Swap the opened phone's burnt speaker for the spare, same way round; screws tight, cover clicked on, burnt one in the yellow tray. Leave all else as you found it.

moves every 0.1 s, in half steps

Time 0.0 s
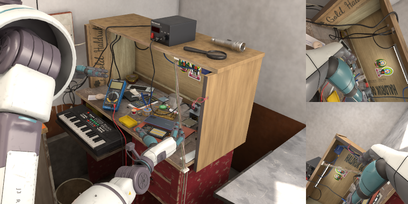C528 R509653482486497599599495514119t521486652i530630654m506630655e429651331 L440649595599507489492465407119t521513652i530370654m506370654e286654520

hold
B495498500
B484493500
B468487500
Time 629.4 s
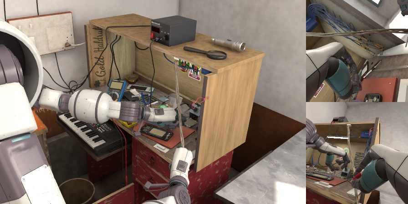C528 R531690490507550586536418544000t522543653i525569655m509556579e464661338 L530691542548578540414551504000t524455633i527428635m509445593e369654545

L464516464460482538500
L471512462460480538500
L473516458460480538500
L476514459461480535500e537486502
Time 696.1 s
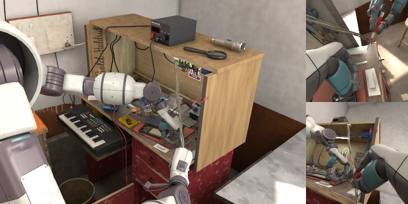C528 R531690490507550586536418544000t522543653i525570655m509556579e464661338 L524705530496600493410499545000t524451633i527433636m509446590e393640551

L504500509
L505500511
L504500509
L502500506
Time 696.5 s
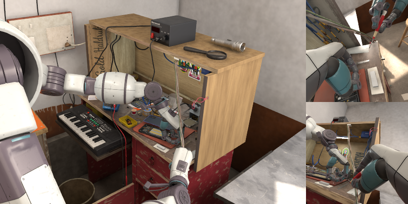C528 R531690490507550586536418544000t522543653i525570655m509556579e464661338 L525705531496600493410499545000t524451633i527433636m509446590e394639551

L501500504
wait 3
Lt500501500i500499500m500500501
Lt500503500i500497500m500500502
Lt500504500i499496500m500499503
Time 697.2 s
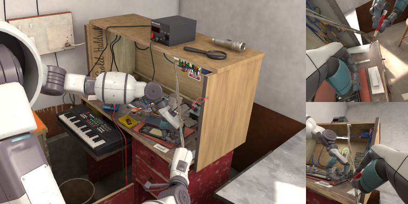C528 R531690490507550586536418544000t522543653i525570655m509556579e464661338 L525705532496600493410499545000t524452633i527432636m509446591e394639551

Li499496500
hold
hold
hold
L497500495498502501500
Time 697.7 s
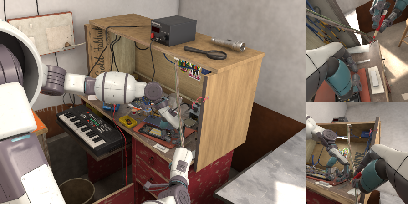C528 R531690490507550586536418544000t522543653i525570655m509556579e464661338 L525705532496600493410499545000t524455633i527428636m509445593e394639551

L495500489
L494500487497502502500
L495502489496502501500
hold
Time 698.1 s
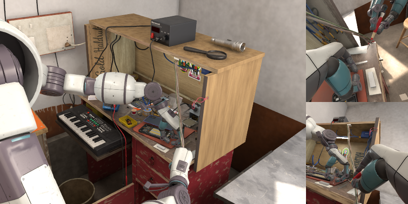C528 R531690490507550586536418544000t522543653i525570655m509556579e464661338 L524705530495599491411500546000t524455633i527428636m509445593e393639550

hold
hold
hold
L500502500
L500504500
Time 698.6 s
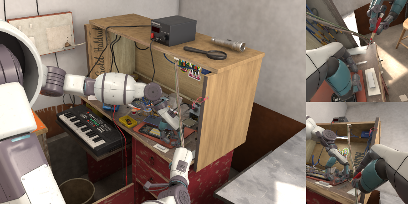C528 R531690490507550586536418544000t522543653i525570655m509556579e464661338 L524706530495599491411500546000t524455633i527428636m509445593e393640550

L500506500
L500506500
L500506500
L500504500
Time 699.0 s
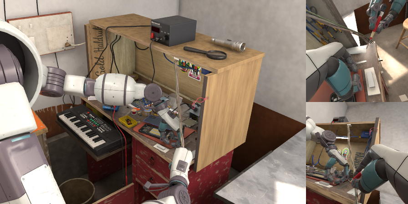C528 R531690490507550586536418544000t522543653i525570655m509556579e464661338 L524707530495599491411500546000t524455633i527428636m509445593e393640550

L500504500
hold
L500504500
hold
